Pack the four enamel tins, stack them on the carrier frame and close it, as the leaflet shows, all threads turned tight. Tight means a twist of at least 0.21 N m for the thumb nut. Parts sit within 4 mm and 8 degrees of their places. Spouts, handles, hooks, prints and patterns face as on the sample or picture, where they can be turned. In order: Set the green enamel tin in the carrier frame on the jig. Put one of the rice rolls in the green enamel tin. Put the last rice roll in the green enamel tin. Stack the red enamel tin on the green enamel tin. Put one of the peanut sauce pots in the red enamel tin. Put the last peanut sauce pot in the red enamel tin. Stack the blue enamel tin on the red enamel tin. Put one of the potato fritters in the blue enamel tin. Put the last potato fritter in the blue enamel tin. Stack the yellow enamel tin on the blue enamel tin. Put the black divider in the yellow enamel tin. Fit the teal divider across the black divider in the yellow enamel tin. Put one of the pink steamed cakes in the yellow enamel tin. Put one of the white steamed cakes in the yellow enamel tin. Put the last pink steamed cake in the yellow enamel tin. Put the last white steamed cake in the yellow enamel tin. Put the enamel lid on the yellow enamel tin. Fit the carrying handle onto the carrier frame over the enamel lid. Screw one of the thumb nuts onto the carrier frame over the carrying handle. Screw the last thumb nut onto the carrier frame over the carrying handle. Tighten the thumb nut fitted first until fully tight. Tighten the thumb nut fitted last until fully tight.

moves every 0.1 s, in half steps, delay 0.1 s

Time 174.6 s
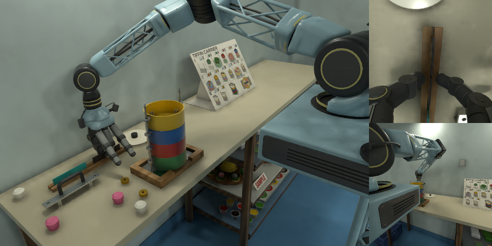C526 R420636475504600496577494437016t500479676i530625657m500518678r470620661e516516507

Rt500505500m500495500
Rt500505500m500495500
Rt500505500m500495500
Rt500505500m500495500
Rt500501499m500498499
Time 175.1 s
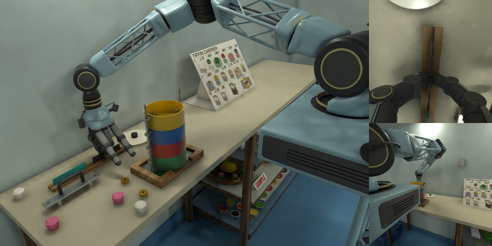C526 R420636475504600496577494437002t500486676i530625657m500511678r470620661e516516507

Rt500503498i500497502m500495497r500502498
Ri500494505r500499501
Rt500505498i500493506m500494498r500497502
Ri500496503r500497502
R502496499i500498501r500497502
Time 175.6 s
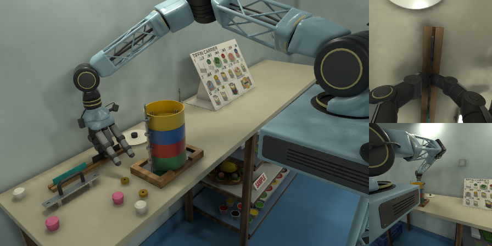C526 R420636475504600496577494437000t500487676i530616664m500510677r470617663e516516507

R500478500r500495504
R500456500i500501499r500494504
R500426500
R500406500r500499500e522452498
R498392501r500498501
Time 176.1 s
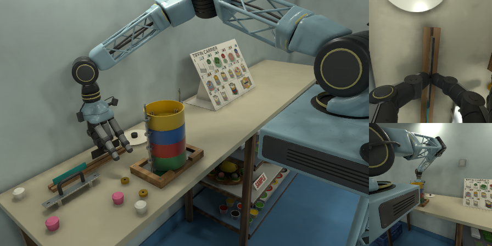C526 R420628475504600496577495437000t500487675i530609669m500510678r470610669e518510506

R500390500r500496502
R500390500
R500398500e521454492
R503412501
R511424498
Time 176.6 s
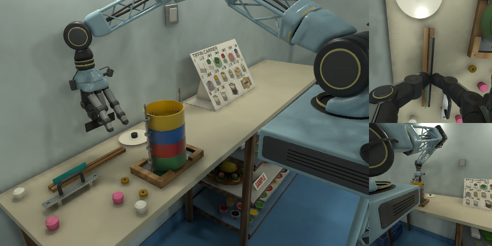C526 R420600475504600497577495437000t500487675i530609669m500510678r470606670e524496504

R529430494
R550434490
R572436487e566444509
R584436484
R592438482497500499500
